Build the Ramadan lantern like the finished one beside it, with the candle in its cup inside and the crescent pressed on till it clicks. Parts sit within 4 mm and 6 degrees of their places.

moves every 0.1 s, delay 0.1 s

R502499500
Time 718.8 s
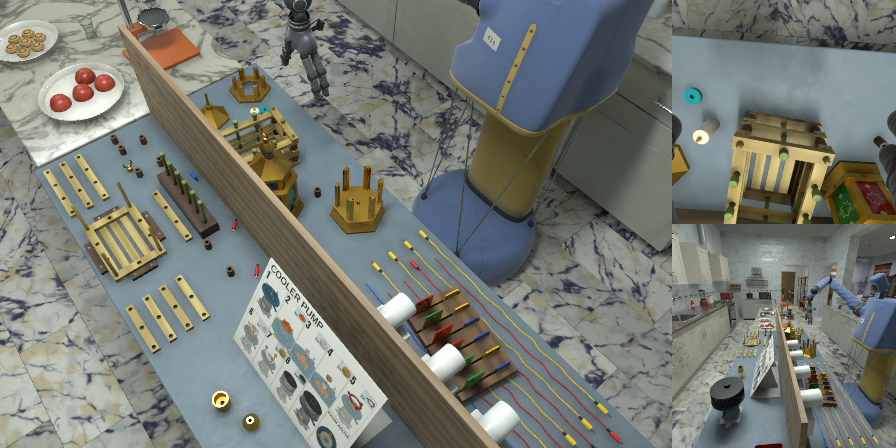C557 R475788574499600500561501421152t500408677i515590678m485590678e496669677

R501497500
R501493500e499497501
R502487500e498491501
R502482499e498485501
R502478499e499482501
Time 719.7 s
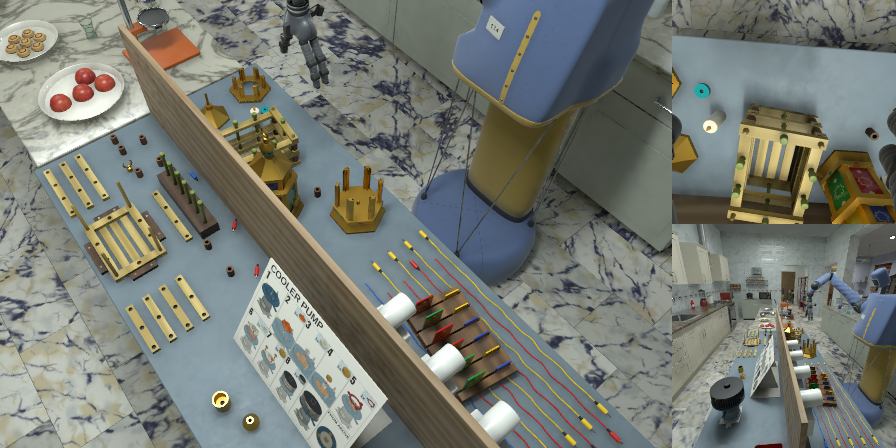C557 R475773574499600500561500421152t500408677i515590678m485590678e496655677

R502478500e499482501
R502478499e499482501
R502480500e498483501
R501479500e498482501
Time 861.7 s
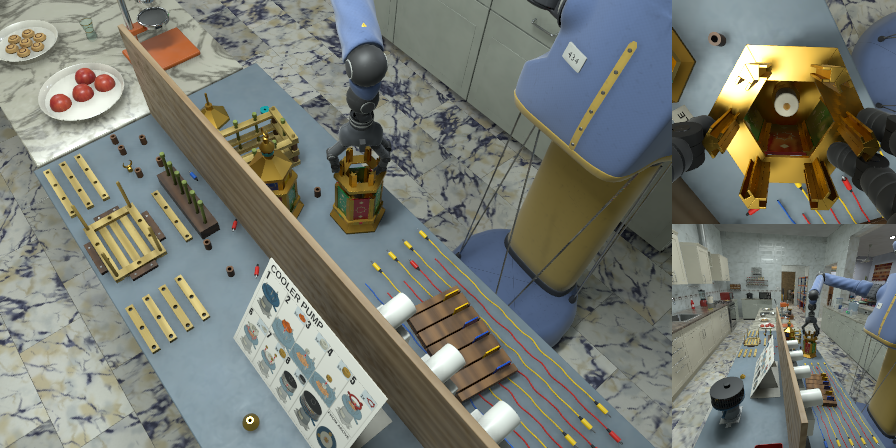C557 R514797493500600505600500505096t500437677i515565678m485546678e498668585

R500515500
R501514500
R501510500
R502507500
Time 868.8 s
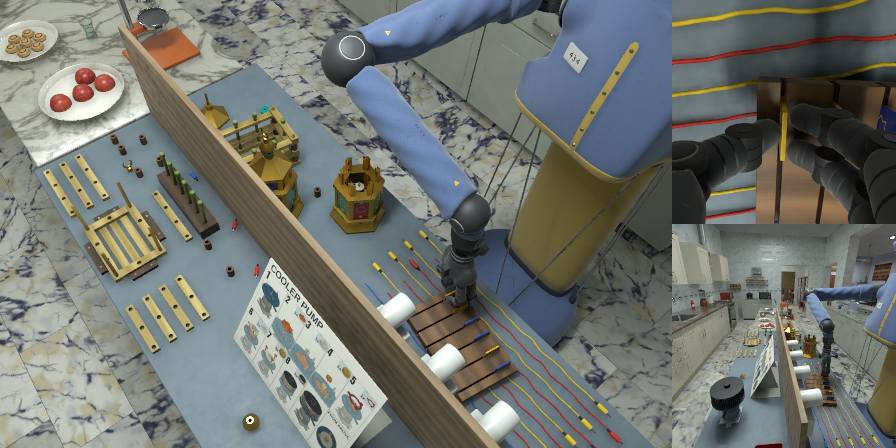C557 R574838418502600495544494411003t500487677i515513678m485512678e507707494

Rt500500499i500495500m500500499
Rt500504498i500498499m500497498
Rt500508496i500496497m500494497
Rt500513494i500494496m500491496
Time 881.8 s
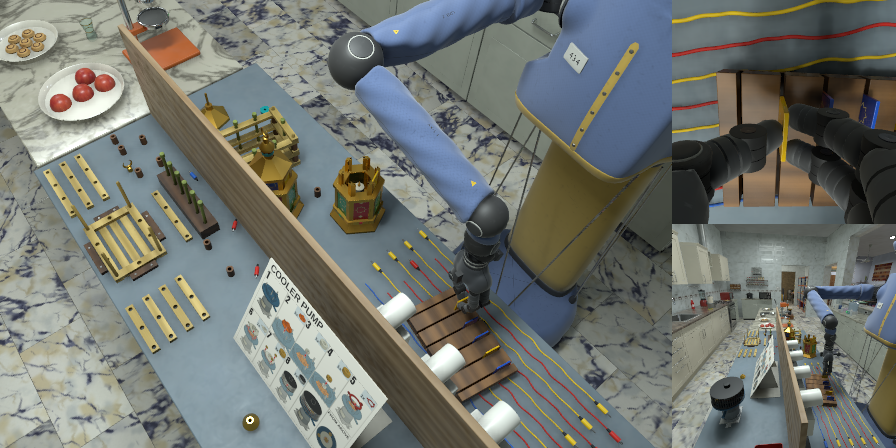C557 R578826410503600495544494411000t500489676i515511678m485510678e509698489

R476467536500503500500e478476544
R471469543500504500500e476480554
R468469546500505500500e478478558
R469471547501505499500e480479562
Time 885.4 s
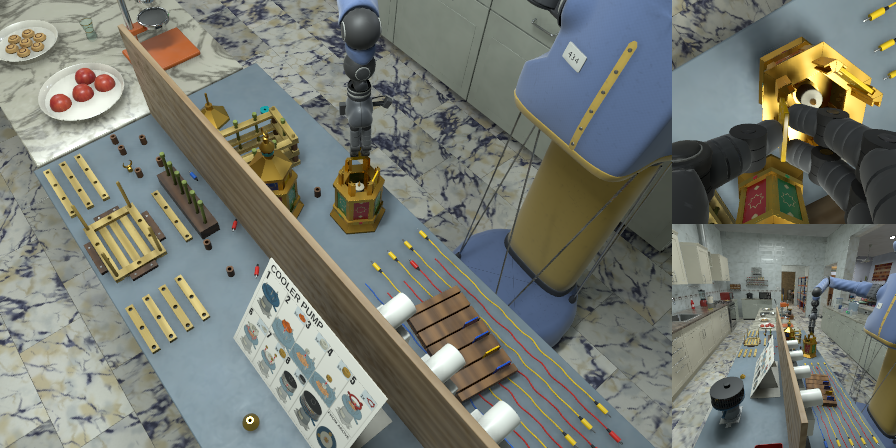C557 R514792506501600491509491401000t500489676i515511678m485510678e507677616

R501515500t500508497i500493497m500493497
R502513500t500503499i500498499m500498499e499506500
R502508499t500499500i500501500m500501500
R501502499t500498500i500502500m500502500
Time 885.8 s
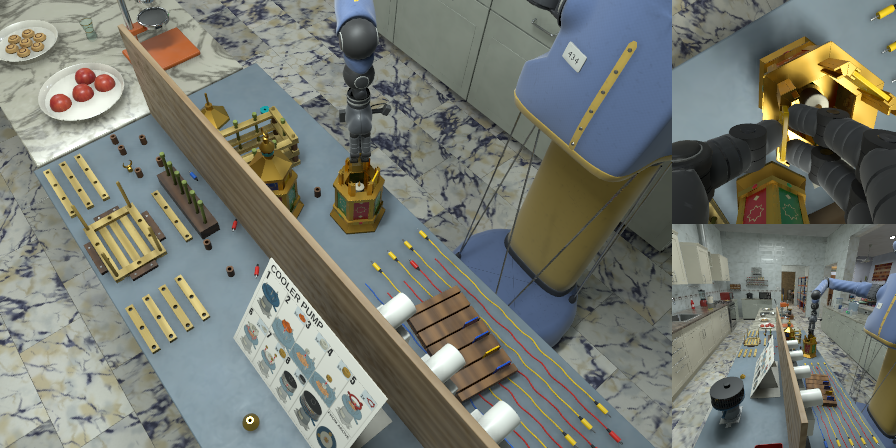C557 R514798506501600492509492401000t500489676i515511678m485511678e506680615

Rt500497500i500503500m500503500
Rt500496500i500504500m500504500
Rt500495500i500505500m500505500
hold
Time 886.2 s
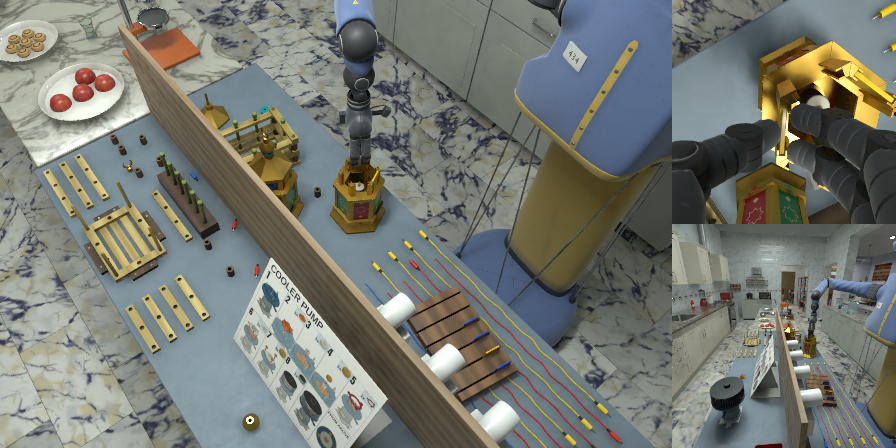C557 R513799506501600491509491401008t500484676i515515678m485515678e506680614

Ri500502500m500502500
R502499499t500499500
hold
Rt500498500i500501500m500502500
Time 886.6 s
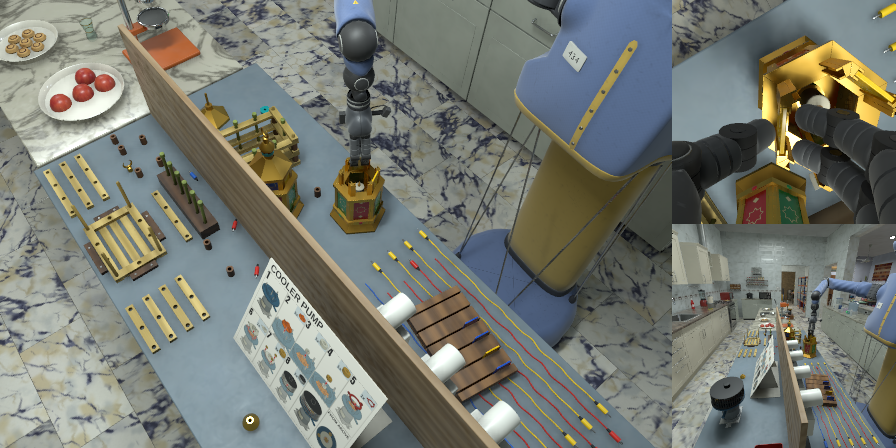C557 R513799506501600491509491401014t500482676i515518678m485518678e506680614

R501493500t500497500i500502500
R502485499t500498500
R507478492500499500500
R514475481
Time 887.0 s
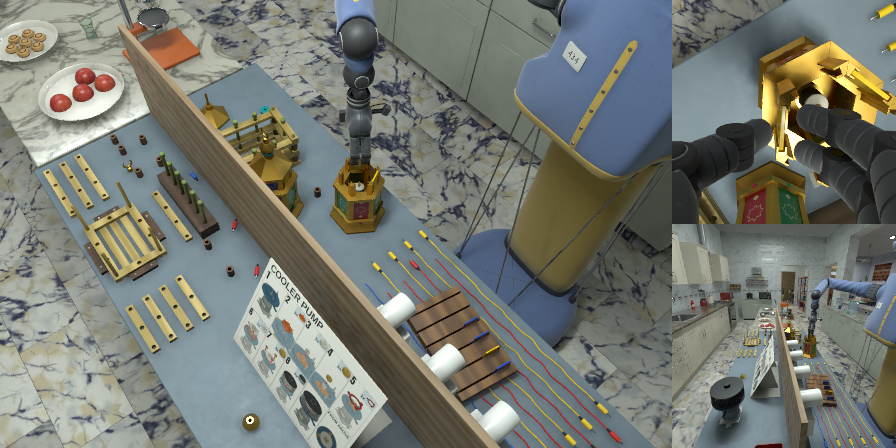C557 R514795506501600491509491401018t500479677i515519678m485519678e506678614

R523479467501498500500e489485466
R531486455501497500500e485484449
R535495449500496500500e485489441
R536503449500495500500e486496438
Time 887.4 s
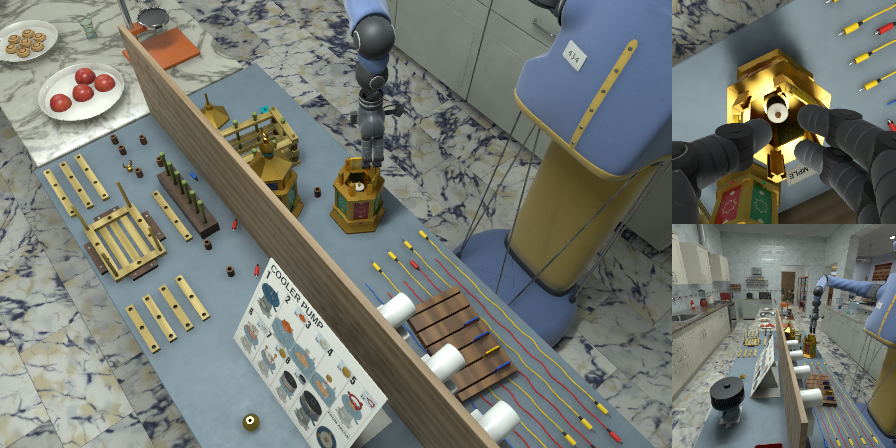C557 R524788490501600492513492401018t500479677i515520678m485519678e499671592

R536510451500494500500e488502435
R535515452500494500500e490508435
R535518452500494500500e493512434
R535519451500494500500e497512433
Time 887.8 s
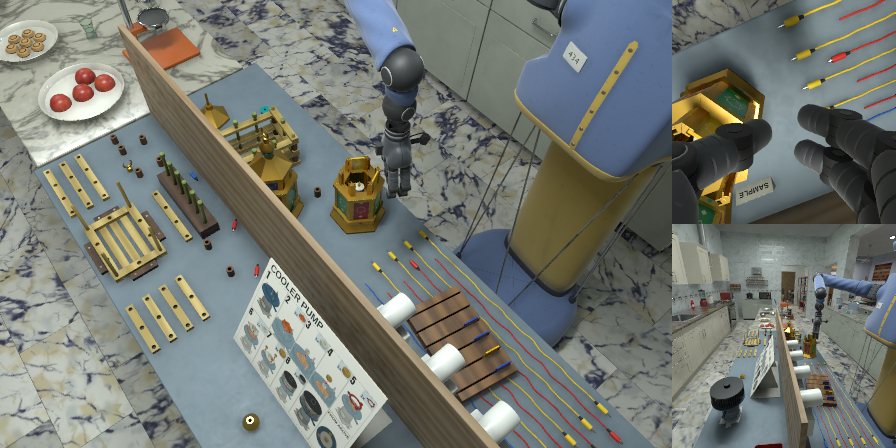C557 R536793471501600493520493402018t500479677i515520678m485520678e495671569

R535520451500494500500e500515435
R535520452499494500500e504517438
R534519452499494500500e507516440
R534519452500494500500e511517438
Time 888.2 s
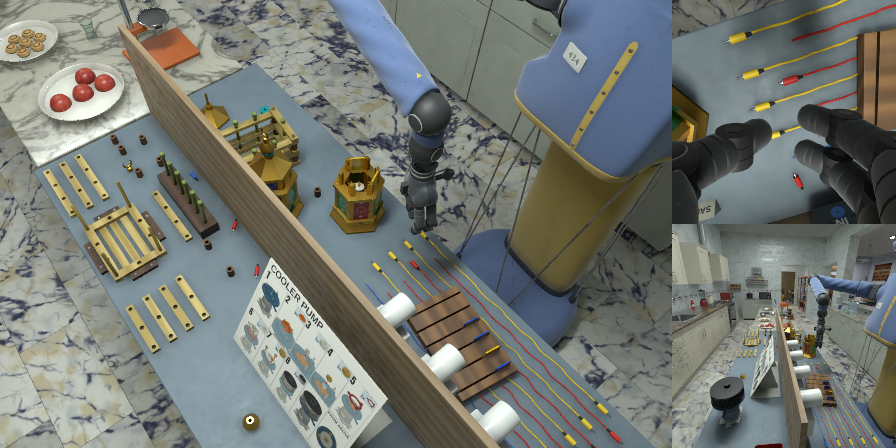C557 R552803447502600494530494405018t500479677i515520678m485520678e496678530

R534519452500494500500e513518441
R534519452499494500500e516519444
R534519452499495501500e518519446
R534519452499495501500e522520446
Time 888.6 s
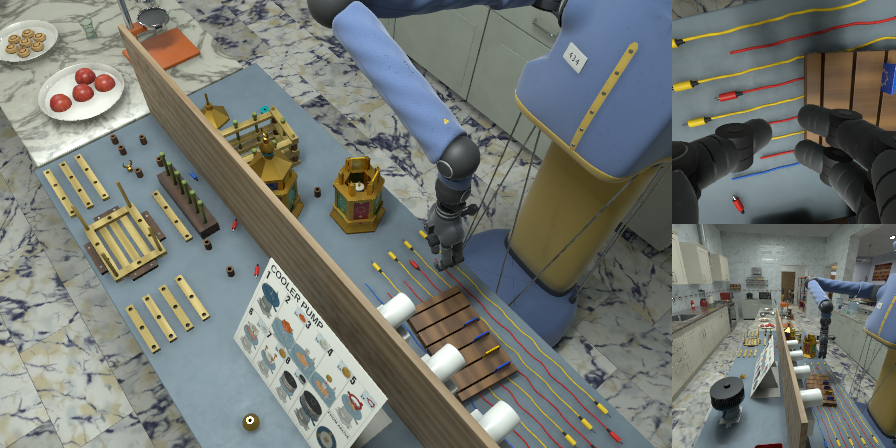C557 R566812425503600495538494408018t500479677i515520678m485520678e504685503

R534520452500496501500e525520446
R533521453500497500500e526519450
R529524460499497500500
R522528470
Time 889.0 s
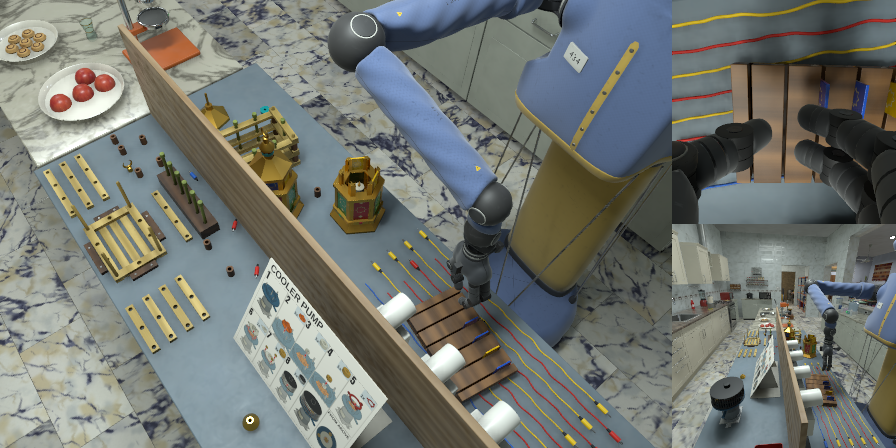C557 R578820407503600496543495410018t500479677i515520678m485520678e512691484

R513526483
R504519494
R501511500
hold
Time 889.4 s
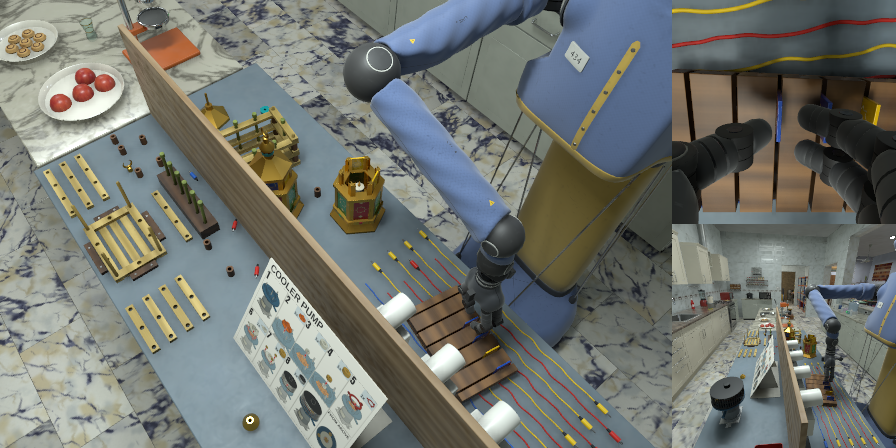C557 R584831398503600496544495410018t500479677i515520678m485520678e518701475

hold
hold
hold
hold
R500500500
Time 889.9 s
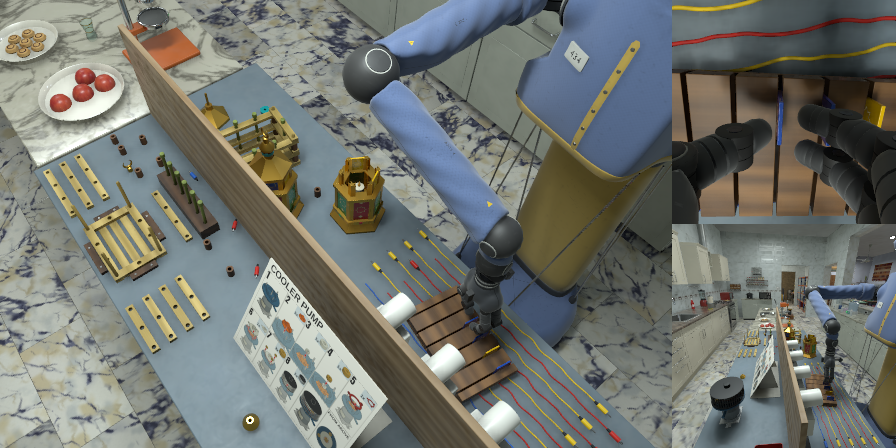C557 R584832398503600495544494411018t500479677i515520678m485520678e518701475

hold
hold
R501505500
R502512500
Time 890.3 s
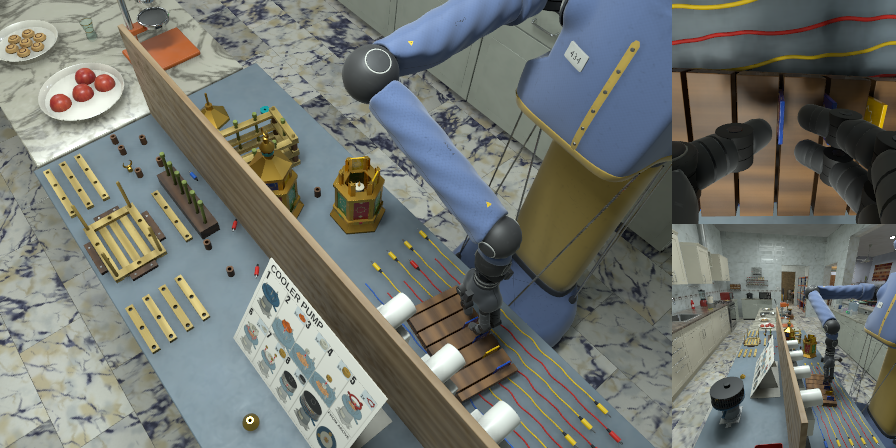C557 R584832398503600495544494410018t500479677i515520678m485520678e518701476

R502514501
R501512500
R501506499
hold
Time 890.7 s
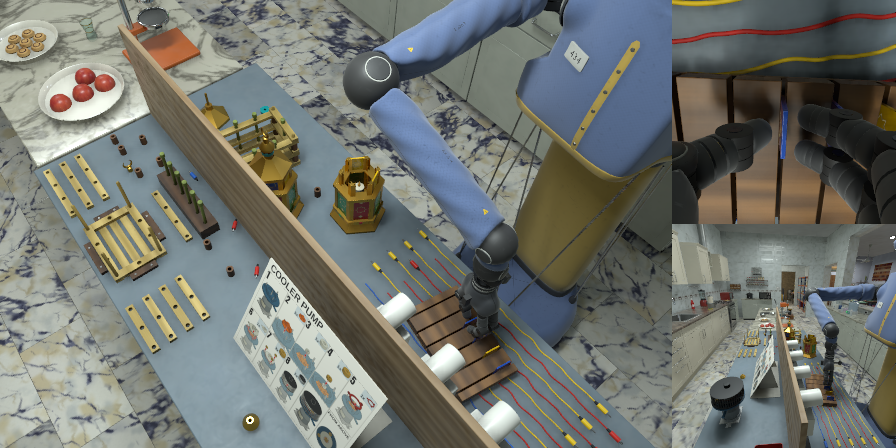C557 R584838398503600495544495410018t500479677i515520678m485520678e518705475

R502499500
Rt500505500i500495500m500495500
hold
Rt500505500m500495500
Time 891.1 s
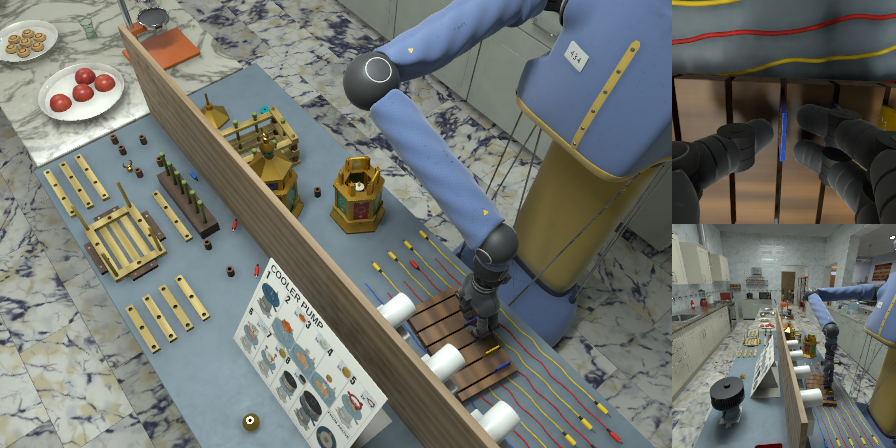C557 R584838398503600495544494410011t500483677i515517678m485516678e518706475

Rt500505500i500495500m500494500
Rt500505500i500495500m500494500
Rt500505500i500495500m500494500
Rt500501500i500495500m500499500
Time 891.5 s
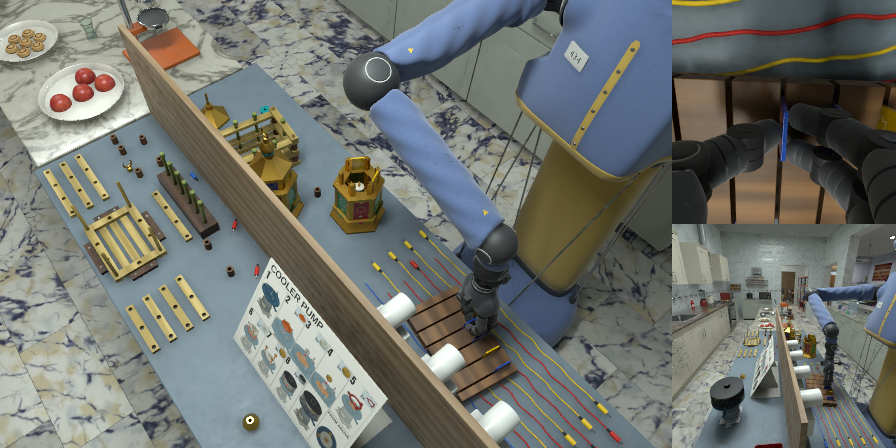C557 R584838398503600495544494410002t500487677i515512678m485511679e518706475

Rt500501499i500499500m500498499
Rt500506497i500497498m500495497
Rt500511495i500494497m500491496
Rt500513494i500492496m500490496
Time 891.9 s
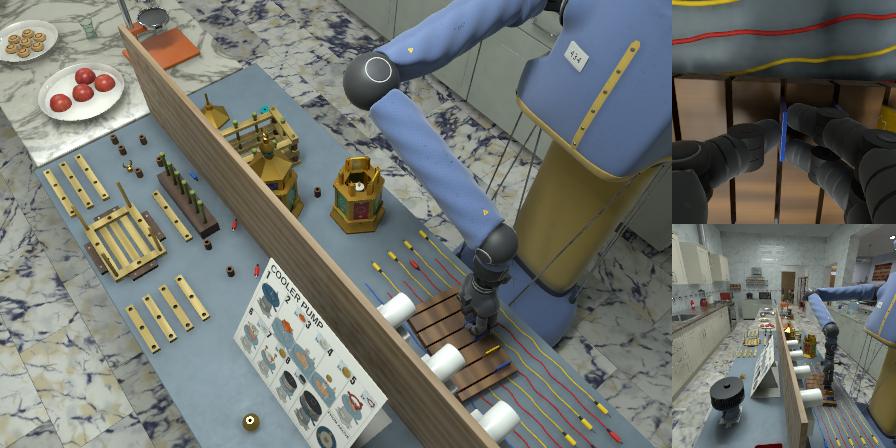C557 R584838398503600495544494410000t500488676i515510678m485510678e518706475

Rt500512495
hold
hold
R501497500
R501494500
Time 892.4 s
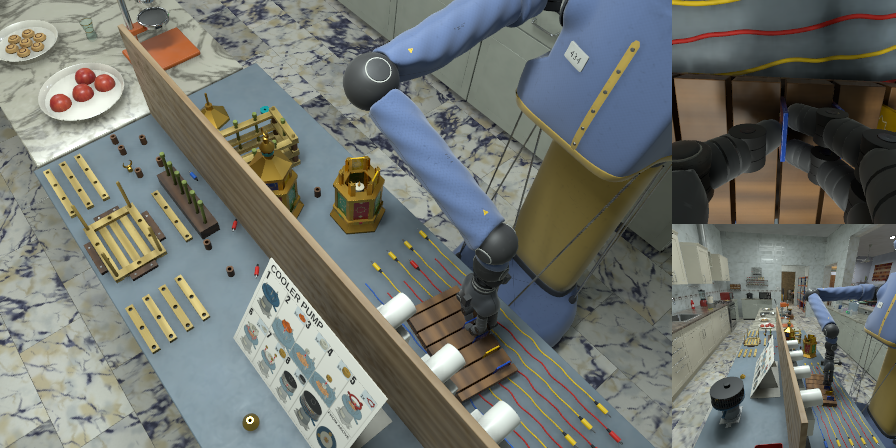C557 R584838398503600495544494411000t500489676i515510678m485510678e518706475

R501490500
R501485499
R501484499
R501487500e499489501
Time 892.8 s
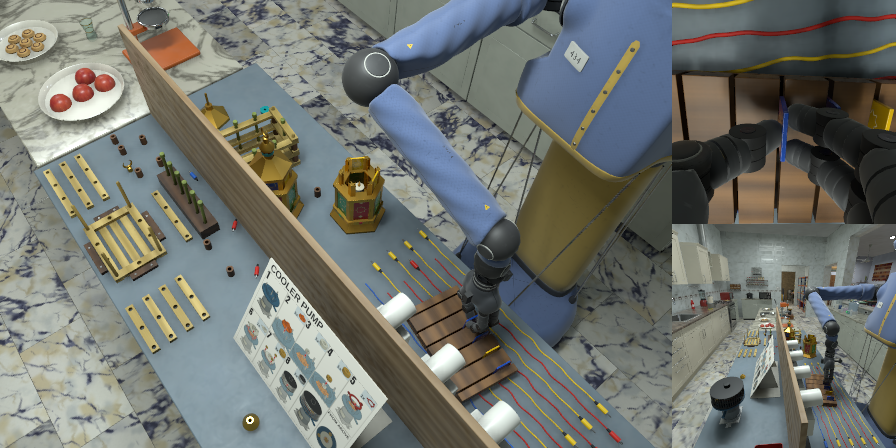C557 R584833398503600495544494411000t500489676i515510678m485510678e518702476

R502492500
R502496500
hold
hold
R500490500
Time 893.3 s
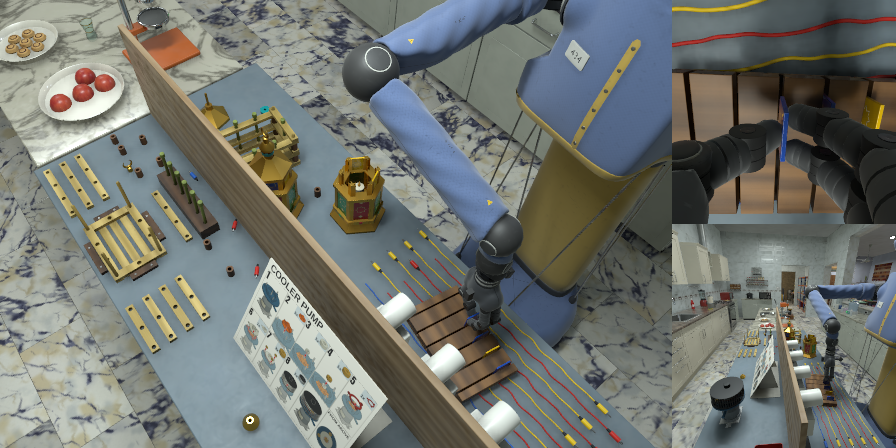C557 R584831398503600495544494410000t500489676i515510678m485510678e518700476

R498481503
R489474514500501500500
R479470526500502500500
R469470537500503500500e474476544
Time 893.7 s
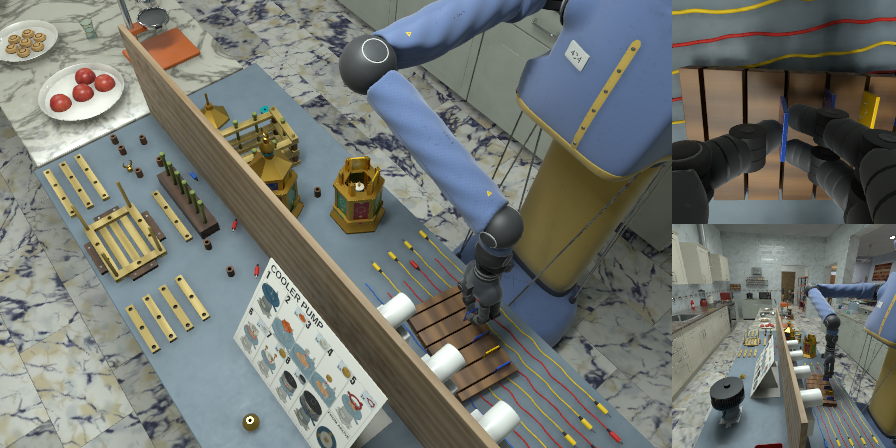C557 R582824401503600495544494410000t500489676i515510678m485510678e515696480

R464472543500505500500e474476550
R463473546501506500500e472480558
R463473546501506499500e474482562
R463475545501507499500e478483562
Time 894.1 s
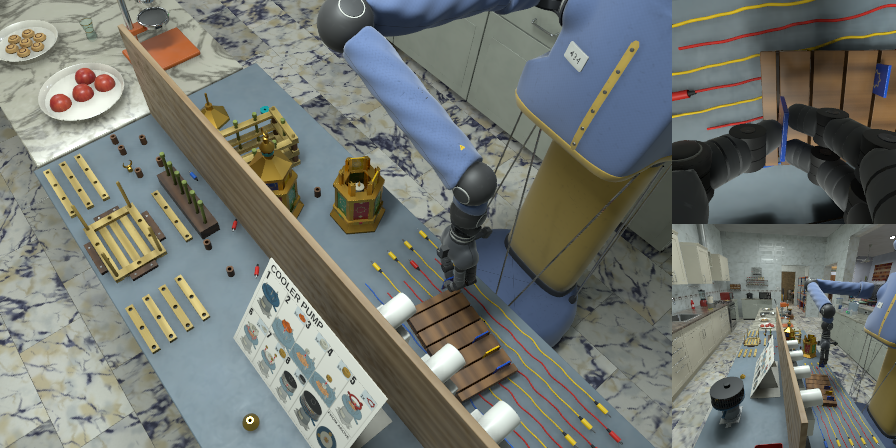C557 R565810422502600494537493407000t500489676i515510678m485510678e501683508

R462474545501507500500e482481563
R462474545501507500500e485482565
R463474545500507500500e489483567
R463474545500507500500e492483569
